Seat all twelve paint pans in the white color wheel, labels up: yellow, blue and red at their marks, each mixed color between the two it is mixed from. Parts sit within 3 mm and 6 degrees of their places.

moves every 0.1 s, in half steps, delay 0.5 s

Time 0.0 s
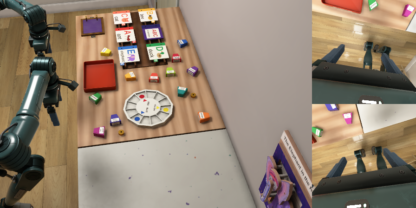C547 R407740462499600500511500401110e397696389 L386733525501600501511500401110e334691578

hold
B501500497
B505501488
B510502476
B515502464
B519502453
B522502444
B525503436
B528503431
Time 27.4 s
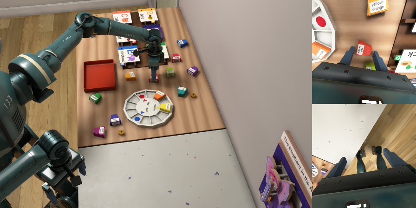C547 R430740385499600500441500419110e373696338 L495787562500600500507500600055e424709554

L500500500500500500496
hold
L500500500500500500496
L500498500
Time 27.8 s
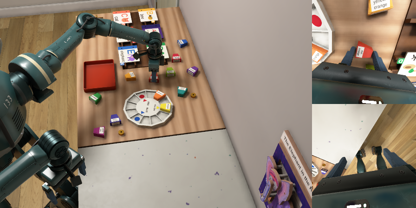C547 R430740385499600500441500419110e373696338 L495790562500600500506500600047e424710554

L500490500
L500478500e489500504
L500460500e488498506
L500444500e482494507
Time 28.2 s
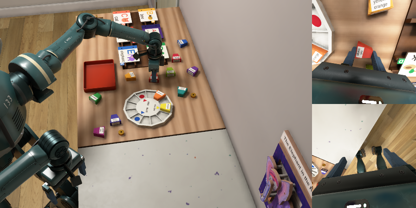C547 R430740385499600500441500419110e373696338 L495790562500600500506500600044e425710554

L500436500e485494506
L500438500
L500454500
L500472500
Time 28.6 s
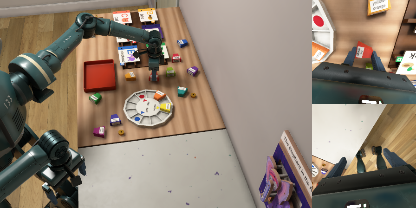C547 R430740385499600500441500419110e373696338 L495785562500600500506500600044e423710555

L501488498
hold
hold
hold
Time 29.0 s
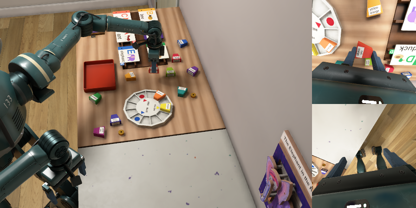C547 R430740385499600500441500419110e373696338 L495773562500600500506500600044e420708556

B496502498
B489507493
B482513488
B475518484
B468522480
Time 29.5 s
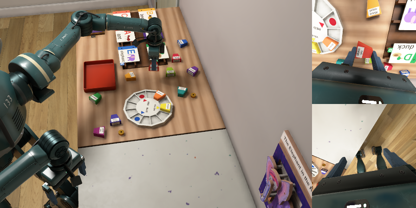C547 R430740385499600500441500419110e373696337 L495771562500600500506500600044e420708556

B461526475
B456530471
B453533469
B450536467
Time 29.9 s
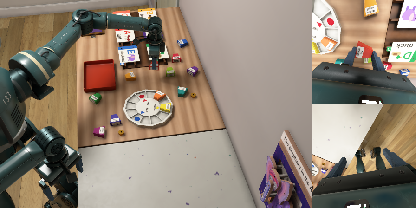C547 R425741391499600500439500421110e367696345 L496771565500600500509500600044e421708561

B447538466
B446539464
B445539464
B446539464
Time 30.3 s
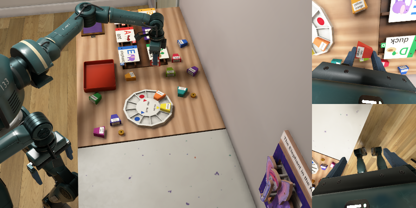C547 R413741405499600500432500426110e351696364 L498771573500600500517500598044e423708576

B448537466
B450535467
B454533469
B458530472
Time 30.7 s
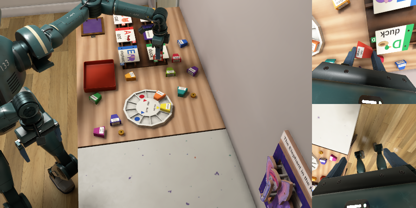C547 R399740426499600500425500434110e334696392 L502771584500600500528500596044e428708594

B464525477
B469521481
B476516485
B484511489
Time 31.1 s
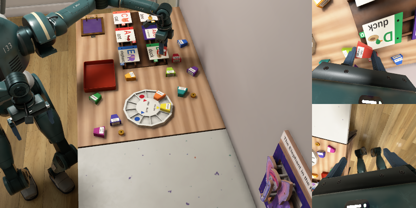C547 R389740446499600500419500442110e320696418 L507771593500600500537500593044e434708610

B491506494
hold
hold
hold
